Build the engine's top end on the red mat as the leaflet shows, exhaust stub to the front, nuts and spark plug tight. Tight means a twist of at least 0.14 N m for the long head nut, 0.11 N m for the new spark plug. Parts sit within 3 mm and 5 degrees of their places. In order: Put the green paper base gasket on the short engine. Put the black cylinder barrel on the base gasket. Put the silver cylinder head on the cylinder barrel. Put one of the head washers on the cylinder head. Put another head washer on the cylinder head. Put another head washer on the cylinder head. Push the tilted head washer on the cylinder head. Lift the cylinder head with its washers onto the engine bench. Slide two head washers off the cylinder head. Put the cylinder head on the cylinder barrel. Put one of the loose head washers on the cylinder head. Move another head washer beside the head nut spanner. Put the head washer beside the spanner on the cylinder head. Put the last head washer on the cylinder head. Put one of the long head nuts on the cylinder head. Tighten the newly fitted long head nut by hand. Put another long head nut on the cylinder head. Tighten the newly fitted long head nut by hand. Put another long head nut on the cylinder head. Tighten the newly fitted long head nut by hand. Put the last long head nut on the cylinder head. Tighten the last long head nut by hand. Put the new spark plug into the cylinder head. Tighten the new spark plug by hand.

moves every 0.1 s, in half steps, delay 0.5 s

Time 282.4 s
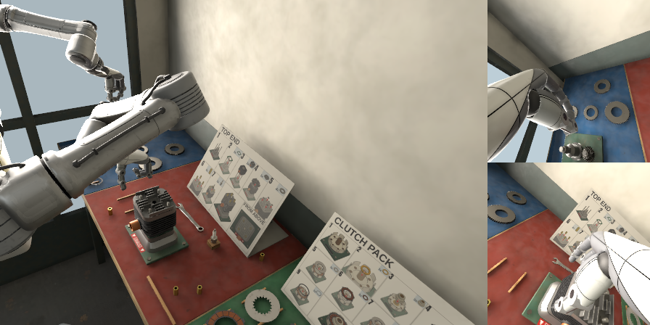C535 R430681466502600501570498572048t511507634i516595636m507547580r489544571e475581415 L397646542500600500460500408000t519455622i520442623m507453574r489455565e301578520

R452562509502480501500t501507500
R470548505502488501500t501508500i500494500
R484532501502492501500t500502500i500498500
R492516498t500503499i500493499m500500499r500500499
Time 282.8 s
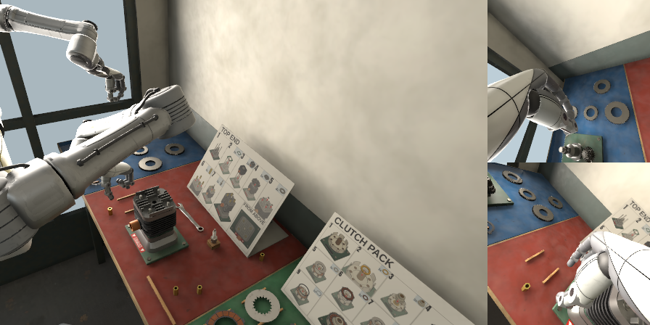C535 R414698469500600500550500586030t513518634i516581636m507547580r489544571e466595425 L398646542500600500460500408000t519455622i520442623m507453574r489455565e301578520

Rt500501500i499498500m500500501r500500501
Rt501504500m500500501
Ri500501500r500500501
R499500497500502500500t500503499i501496499m500500499r500500499
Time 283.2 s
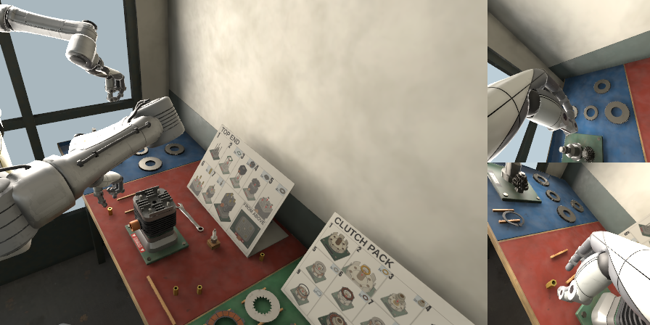C535 R406709471500600500541500591018t515526634i517573636m507547580r489544571e460603429 L397646542500600500460500408000t519455622i520442623m507453574r489455565e301578520

R499504497500510500500t500501500i500500499m499500500r500499500e508526497
R499510497500520500500i500501500r500499500e510550494
R499522497500530500500r500500501e506578492
R496532498500534500500e499586493
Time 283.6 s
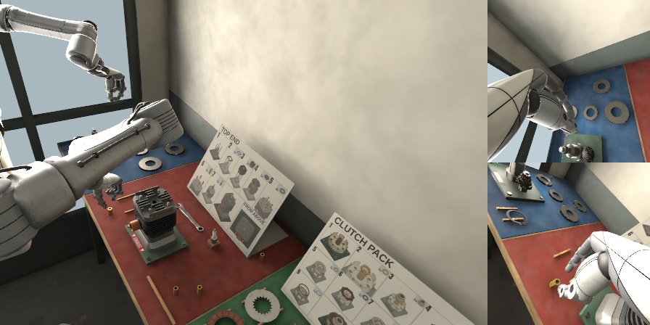C535 R406709471500600500540500592014t515528634i516571636m507547580r489544572e460604429 L398646542500600500460500408000t519455622i520442623m507453574r489455565e301578520

R497534496500524500500e497574492
R497526496e500552491
R499518497e506538489
R499510497r500500499e505528491
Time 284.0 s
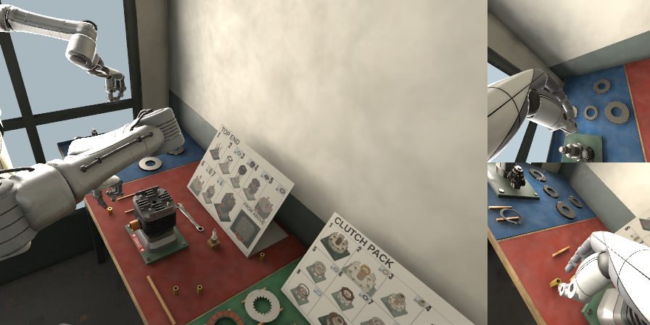C535 R406712472500600500552500586013t515530634i517571635m506547580r489543571e462613428 L398646542500600500460500408000t519455622i520442623m507453574r489455565e301578520

hold
hold
hold
Rt500502500i499499500 Li500503499
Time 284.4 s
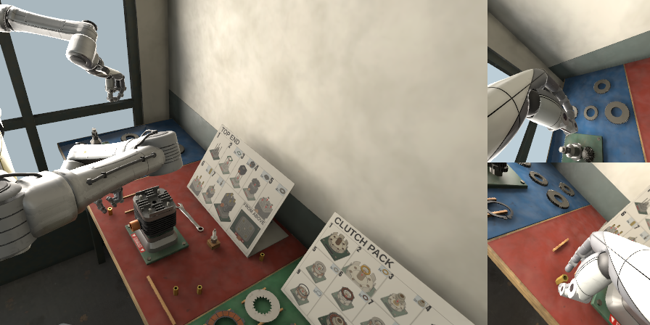C535 R406718471500600499560500580013t515530634i517571635m506547580r489543572e462625426 L397646542500600500460500408000t519455622i520442623m507453574r489455565e301578520

Rt501505500i500496500
hold
Rt500504500i500495500
Rt500504500i500496500
Ri500496500
Rt501504500i501495500
